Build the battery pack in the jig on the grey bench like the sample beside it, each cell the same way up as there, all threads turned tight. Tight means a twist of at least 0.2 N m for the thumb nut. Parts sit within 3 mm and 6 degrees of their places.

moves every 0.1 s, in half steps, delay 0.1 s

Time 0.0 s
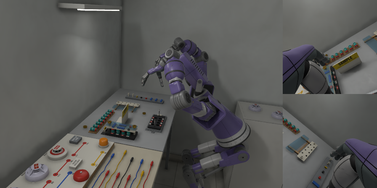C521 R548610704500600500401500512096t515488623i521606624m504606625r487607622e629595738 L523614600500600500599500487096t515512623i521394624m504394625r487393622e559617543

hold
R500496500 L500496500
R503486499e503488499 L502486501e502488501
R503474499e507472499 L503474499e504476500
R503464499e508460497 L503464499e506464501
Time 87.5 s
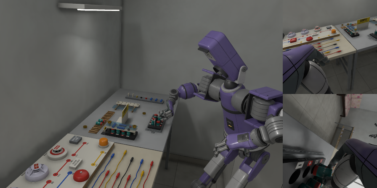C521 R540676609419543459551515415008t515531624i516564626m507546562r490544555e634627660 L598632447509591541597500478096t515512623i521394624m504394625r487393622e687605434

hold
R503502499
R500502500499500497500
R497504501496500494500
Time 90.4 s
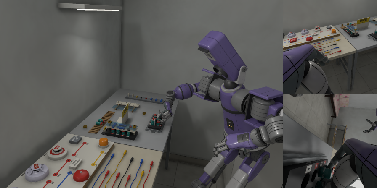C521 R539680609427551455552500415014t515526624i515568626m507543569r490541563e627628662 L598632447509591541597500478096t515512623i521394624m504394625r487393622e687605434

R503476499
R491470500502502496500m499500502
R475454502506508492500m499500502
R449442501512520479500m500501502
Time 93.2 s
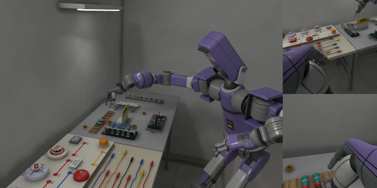C521 R451658609468591474437501578015t515526624i515568626m506543574r490540566e549616642 L598632447509591541597500477096t515512623i521394624m504394625r487393622e687605434

R475532491498584510500
R480540491500582511500
R483552490500578509500e451526384
R489564491501568507500
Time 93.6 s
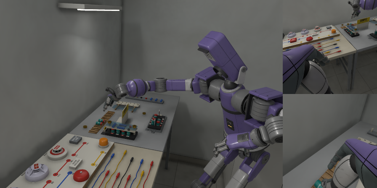C521 R445665608452588496492501600015t515526624i515568626m506543574r490540566e538623624 L598632447509591541597500477096t515512623i521394624m504394625r487393622e687605434

R494568493503548503500
R499564497502528501500
R500542500
R502522501
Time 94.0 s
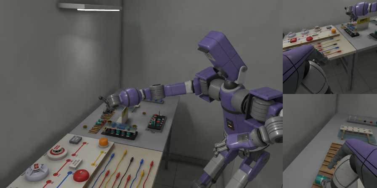C521 R443678607451586511522500598015t515526624i515568626m506543574r490540566e532627602 L598632447509591541597500478096t515512623i521394624m504394625r487393622e687605434

hold
R500502500500500500500
hold
hold
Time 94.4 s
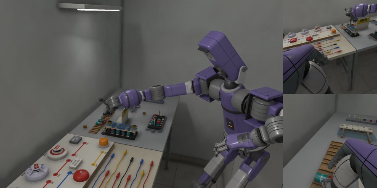C521 R443679607451586511522500597015t515526624i515568626m506543574r490540566e532629601 L598632447509591541597500478096t515512623i521394624m504394625r487393622e687605434

R501514498
R503528499500502500500
R503532499
R502526501
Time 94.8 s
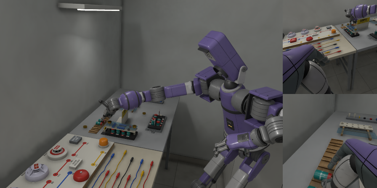C521 R444683607451586512523500597015t515526624i515568626m506543574r490540566e532630599 L598632447509591541597500478096t515512623i521394624m504394625r487393622e687605434

R500522500
R500516500
R500508500
hold
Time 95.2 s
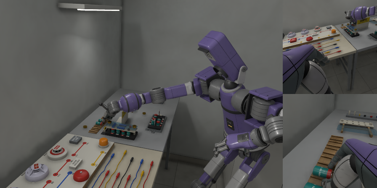C521 R444687607451586512523500597014t515527624i515568626m506543574r490540566e532632597 L598632447509591541597500478096t515512623i521394624m504394625r487393622e687605434

hold
Rt500502500i500497500
Rt499504500i500494500
hold
Rt500503499i501495498
R500498500t500506498i501492497m500500498r500501499
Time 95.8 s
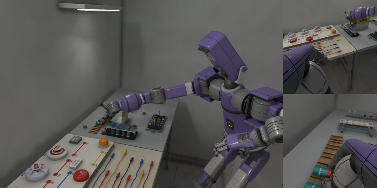C521 R444687607451586512523500597012t515528625i515566626m506543574r490540566e532632597 L598632447509591541597500478096t515512623i521394624m504394625r487393622e687605434

R500488500t500509498i501490497m500500497r500501498
R500472500r500500497
R502448501500496500500t501508498m500500497r500500497
R508428501501492498500t501509498i501492498m500500497r500500497
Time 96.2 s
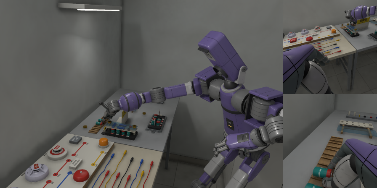C521 R444684607451586512523500597008t515530624i515563625m506544572r490541564e532631599 L598632447509591541597500478096t515512623i521394624m504394625r487393622e687605434

R520416505504478495500t502511497i502490497m500500497r500500497e512468586
R531410505508464493500t501511497i502489497m500500497r500500497e523462605
R545412507509450489500t502512497i502488497m500500497e536460615
R556424508512436488500t502513496i502487496m500500497r500501498e551460620
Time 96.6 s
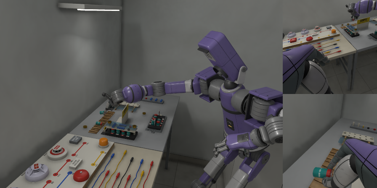C521 R448667608452587507508496600008t515530624i516563625m506544568r490540560e534625616 L598632447509591541597500477096t515512623i521394624m504394625r487393622e687605434

R566438510516426485500t502515496i502486496m500500497
R568454509516424483500t501516495i502484495m500501498
R567466508518424484500t501517495i502483494r500501499
R567476506519422487500t502518494i503482493m500501499
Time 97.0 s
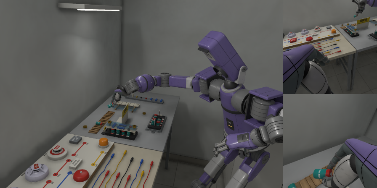C521 R461654609460592495459487590008t515531624i516563625m506544565r490541558e547616640 L598632447509591541597500477096t515512623i521394624m504394625r487393622e687605434

R567482506519422487500
R567488506522424486500t502519494i503481493m500500499r500501499
R566492504524426487500
R565496503525428489500
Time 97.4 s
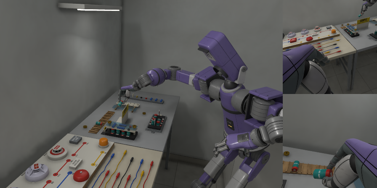C521 R476650610473596491416482552008t515531624i516562625m507545564r490542557e564607655 L598632447509591541597500478096t515512623i521394624m504394625r487393622e687605434

R565498503526428492500
R565502503529430493500e571470528
R566506504530430496500e569476522
R566508504531430499500e567470517
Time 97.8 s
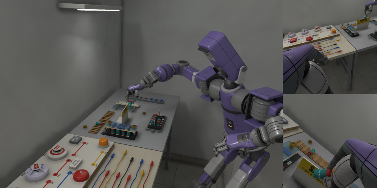C521 R490650611482598500402482499008t515531624i515562625m507545563r490543557e579600662 L598632447509591541597500478096t515512623i521394624m504394625r487393622e687605434

R567510502534430502500
R565514501534432507500
R565516503534432511500
R566518504535434516500
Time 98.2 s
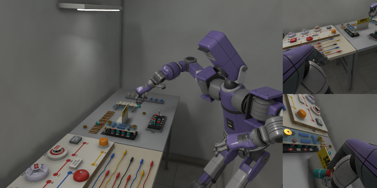C521 R504652612476596514416487447008t515531624i515562625m507545563r490543557e593592665 L598632447509591541597500478096t515512623i521394624m504394625r487393622e687605434

R568520504535434520500
R569522507533432524500
R567526508531432529500
R567528508529432533500
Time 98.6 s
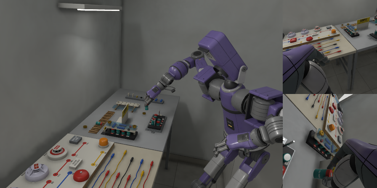C521 R518655614453586520452495412008t515531624i515562625m507545563r490543557e605580663 L598632447509591541597500478096t515512623i521394624m504394625r487393622e687605434

R567532508527430536500
R564534509521430540500e506478487
R562540513518430543500e498502499
R560546514513430543500
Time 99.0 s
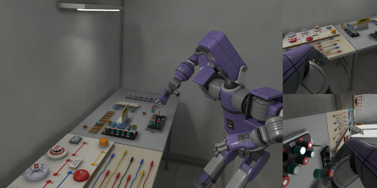C521 R531661615424565504501507400008t515531624i515562625m507545563r490543557e610571659 L598632447509591541597500478096t515512623i521394624m504394625r487393622e687605434

R552550510509438539500
R538550508504452530500
R524546506502468521500
R510536502t502517495i503484495m500500499r500500499
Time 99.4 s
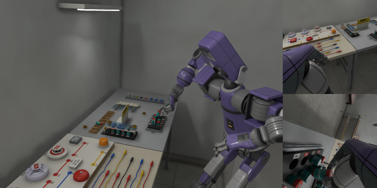C521 R541670616414542471539519410008t515531624i515562625m507545563r490543557e607579662 L598632447509591541597500478096t515512623i521394624m504394625r487393622e687605434

R502524501t501511497i501490497
Rt501509498i501492498
Rt501508498
hold
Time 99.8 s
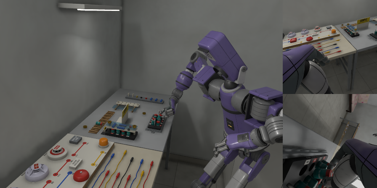C521 R543675616414538466544521413008t515530624i515563625m507545562r490543556e605583664 L598632447509591541597500478096t515512623i521394624m504394625r487393622e687605434

hold
R500500500499500497500
R499498502494498489500
R498498505490498482500
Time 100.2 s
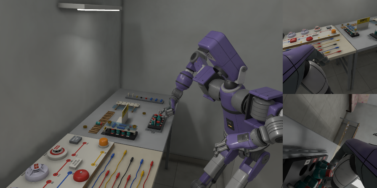C521 R543675616414539466544520413009t516530624i515563625m507545562r490543556e604583664 L598632447509591541597500478096t515512623i521394624m504394625r487393622e687605434

R498498505489500480500
R498498505489500480500
R498496504489500480500
R498496505489500480500
